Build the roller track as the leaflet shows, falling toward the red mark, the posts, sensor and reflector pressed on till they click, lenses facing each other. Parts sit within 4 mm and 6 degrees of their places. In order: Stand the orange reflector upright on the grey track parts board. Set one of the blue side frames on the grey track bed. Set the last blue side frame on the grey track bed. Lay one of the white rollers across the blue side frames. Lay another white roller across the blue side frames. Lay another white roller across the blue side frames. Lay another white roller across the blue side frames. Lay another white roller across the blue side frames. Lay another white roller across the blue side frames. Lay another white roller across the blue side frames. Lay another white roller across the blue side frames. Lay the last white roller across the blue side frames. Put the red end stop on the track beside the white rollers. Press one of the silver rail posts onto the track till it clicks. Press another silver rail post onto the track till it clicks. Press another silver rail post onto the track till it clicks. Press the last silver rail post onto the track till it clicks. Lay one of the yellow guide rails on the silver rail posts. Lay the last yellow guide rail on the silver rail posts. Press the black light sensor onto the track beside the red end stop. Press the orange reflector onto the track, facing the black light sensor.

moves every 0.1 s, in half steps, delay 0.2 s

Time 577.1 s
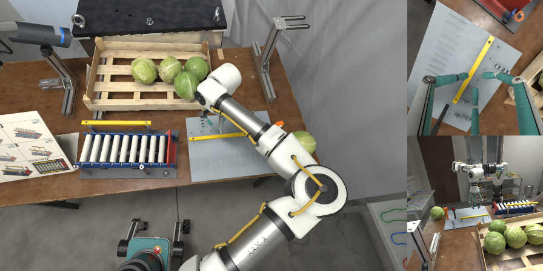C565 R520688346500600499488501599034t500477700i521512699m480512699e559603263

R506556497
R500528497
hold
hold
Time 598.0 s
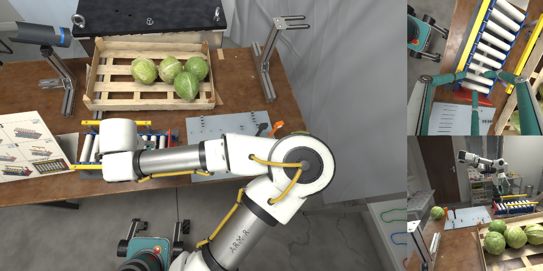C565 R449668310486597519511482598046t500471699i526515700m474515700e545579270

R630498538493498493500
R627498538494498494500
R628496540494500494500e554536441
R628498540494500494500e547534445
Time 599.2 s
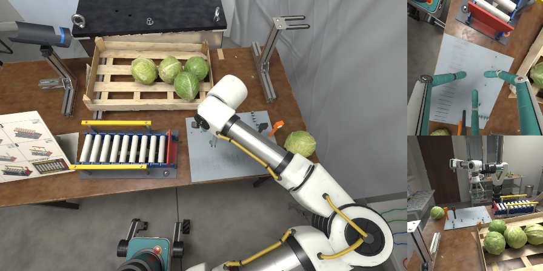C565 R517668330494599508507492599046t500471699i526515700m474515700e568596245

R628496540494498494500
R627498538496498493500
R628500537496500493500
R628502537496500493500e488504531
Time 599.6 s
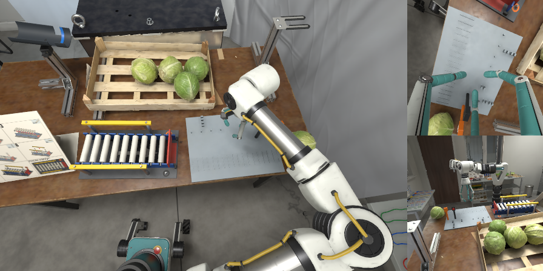C565 R540668337496600504506496600046t500471699i526515700m474515700e568597245

R623506537494500494500e483500537
R610512532494498494500e480500537
R585518526497498494500
R559522518
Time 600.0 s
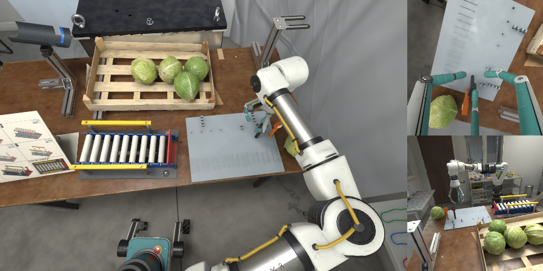C565 R559669343498600501505499600046t500471699i526515700m474515700e567597249

R531514509
R513506502
hold
hold
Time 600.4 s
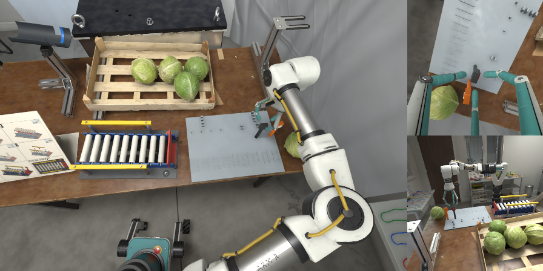C565 R569673346500600500505500600046t500471699i526515700m474515700e565598253

hold
R496502499
R493510499
R493522499499502499500
R496534499
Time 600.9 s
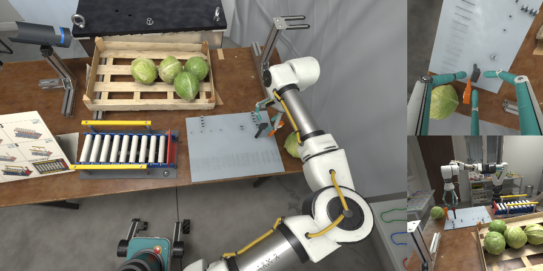C565 R569674346500600500505500600046t500471699i526515700m474515700e565598253

R496548499
R497556497
R497558497
R497556497e498518510
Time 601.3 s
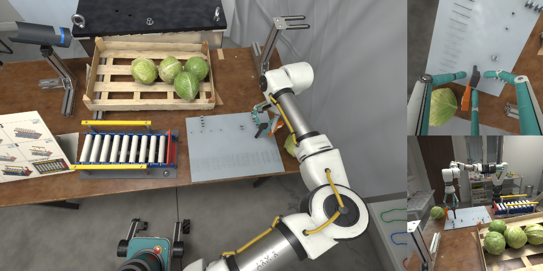C565 R569682347501600499505501600046t500471699i526515700m474515700e565601254

R497546497e497512508
R497536497
R499520499
hold
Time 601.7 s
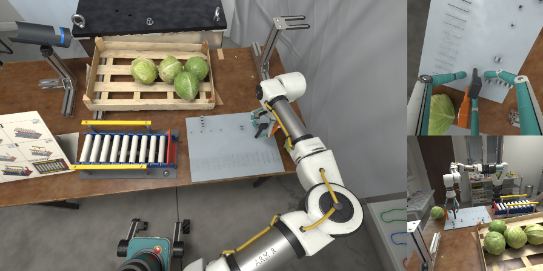C565 R569691346501600499505501600046t500471699i526515700m474515700e565603255

hold
Rt500502500i498499500m503499500
Rt500508500i493496500m508496500
Rt500512500i490494500m511494500
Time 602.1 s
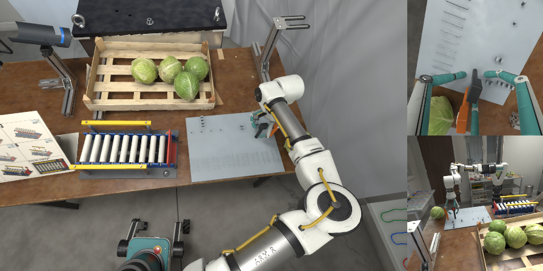C565 R569692347501600500505500600045t500471699i525515700m475515700e565604255

Rt500512500i490494500m510494500
Rt500504499i494497498m506496498
Rt500512496i484491494m516490494
Rt500501500i498499500m502499500
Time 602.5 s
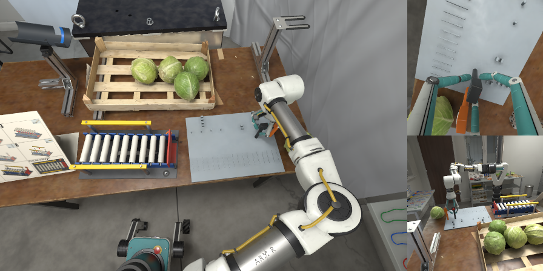C565 R569692347501600500505500600020t500484699i515508699m486508700e565604255

Rt500510497i489493496m511494496
Rt500519493i477486490m523487490
Rt500522491i473484486m527484486
Rt500522491i473484486
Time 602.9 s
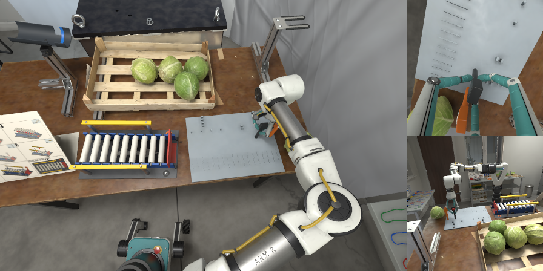C565 R569692347501600500505500600010t500487698i510506698m491506698e565604255

Rt500523491i472483485m528483485
Ri471482485m529483485
R497496497
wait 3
R497476497
R497456497
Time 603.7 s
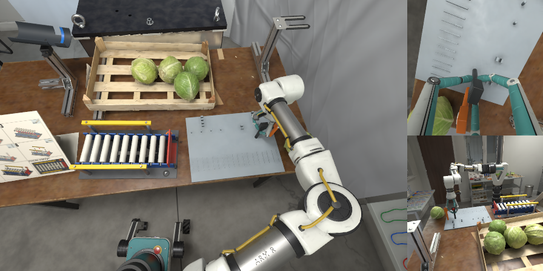C565 R569692347501600500505500600009t500488698i509506698m491506698e565604255

R497440497
R497442497
R497460497
R499478499
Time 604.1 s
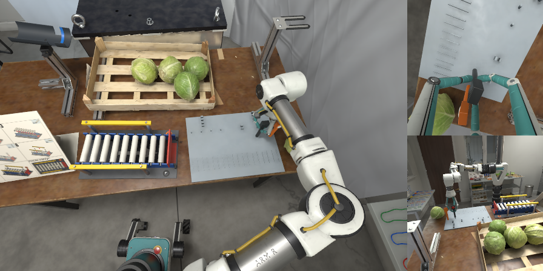C565 R569687347501600500505500600009t500488698i509506698m491506698e565602254

hold
hold
R497496497
hold
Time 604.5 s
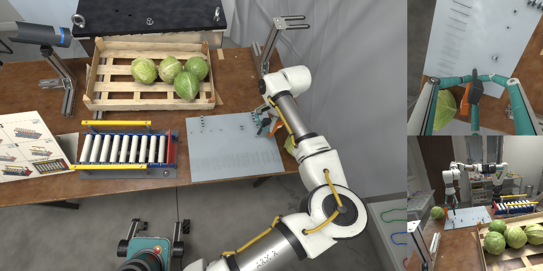C565 R569682347501600500505500600009t500488698i509506698m491506698e565601254

hold
R496474496i471481484m529482484
R492448494
R475414488503502500500e499470490
R455398477
R428398467
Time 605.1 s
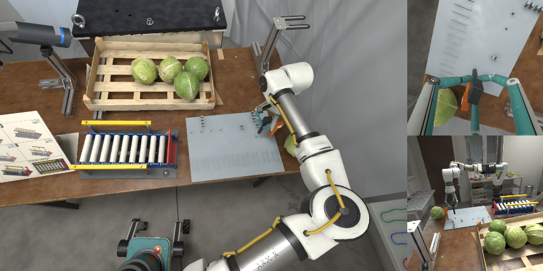C565 R568677346501600500506500600009t500488698i509506698m491505698e565600253

R406412455500502500500
R387434448500504500500
R378454443e507486476
R372472441501504501500e507488476
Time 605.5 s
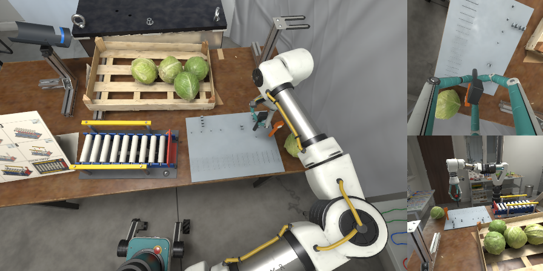C565 R556662341501600501507499600009t500488698i509506698m491505698e566595249

R369486440e504488482
R368494439501504501500
R368496439
R366496438
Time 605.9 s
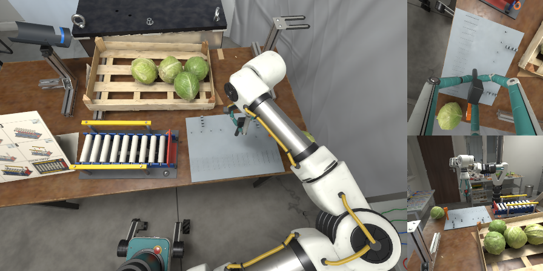C565 R534657331501600503509497600009t500488698i509506698m491505698e568592244

R366498438501502501500e487480513
R368498439501504501500e483474517
R369498438e477468522
R368498439501504501500e471464528
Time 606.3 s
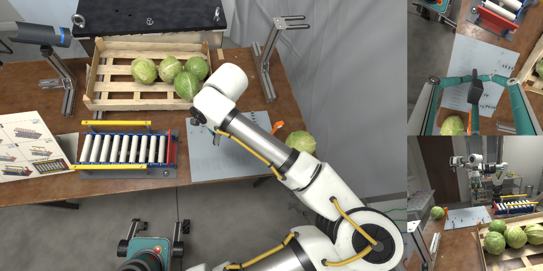C565 R512657321501600504511496599009t500488698i509506698m491505698e566590245

R368502439
R369508440501504501500
R371516439
R376532442e450470552
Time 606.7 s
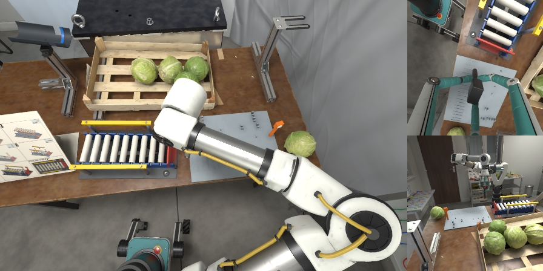C565 R487658310502600505513495599009t500488698i509506698m491505698e559581252

R386546446500502503500e448476553
R413558459
R442564472501502501500
R470566484
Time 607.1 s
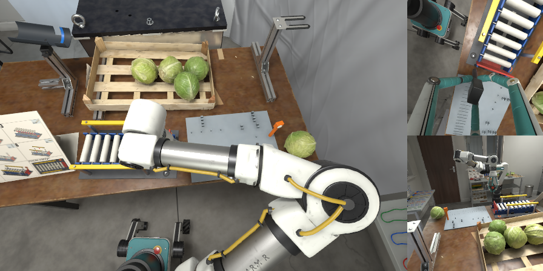C565 R469664302502600505514495599009t500488698i509506698m491505698e551576260

R486566491
R496564496
R497564497e505534517
R499558499e501530516
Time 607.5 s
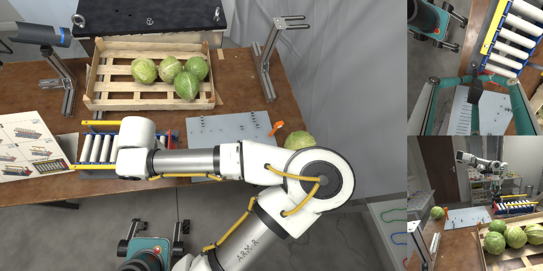C565 R464677300501600505515495599009t500488698i509506698m491505698e547580268

R499552496e506526511
R499532496
hold
R499502499
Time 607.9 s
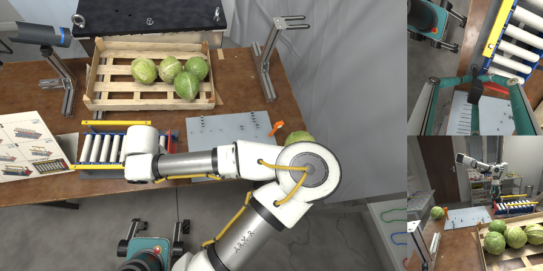C565 R464686300501600505515495599009t500488698i509506698m491505698e546583270

hold
hold
hold
R496500501497500500500
R493504504493498499500
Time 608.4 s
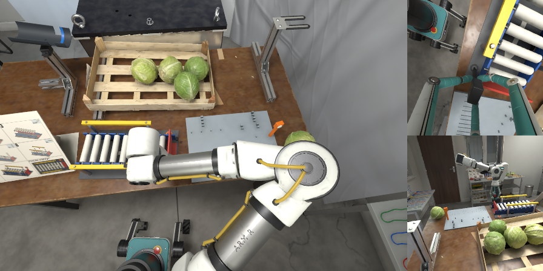C565 R464687300501600505515494599009t500488698i509506698m491505698e546584271

R493508504
R494510500t500522492m528481484
R497508497
R497506497
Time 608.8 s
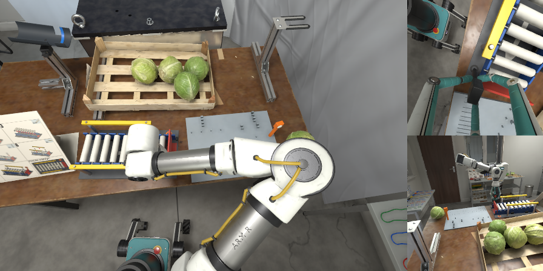C565 R464688300502600502514498599009t500488698i509506698m491505698e545585273

R499504499
R499506499
R499510499
R499514499
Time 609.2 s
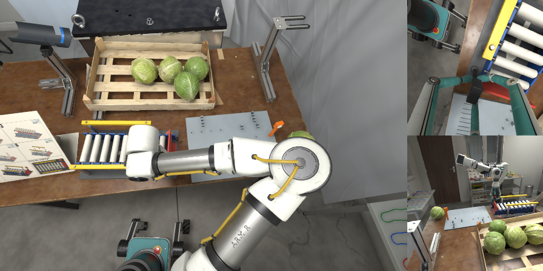C565 R464689300502600502514498599009t500487698i509506698m491505698e545585273

R499516499
R499516499
R497516497
R497514497
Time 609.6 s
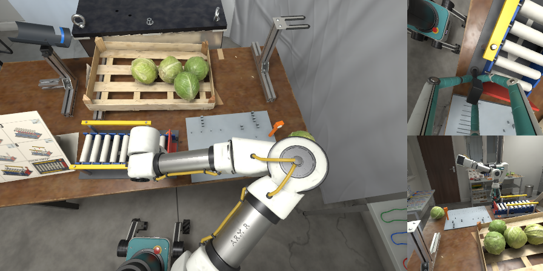C565 R464692300502600502514498599009t500487698i509506698m491505698e544587274

R497512497
hold
hold
R499502499
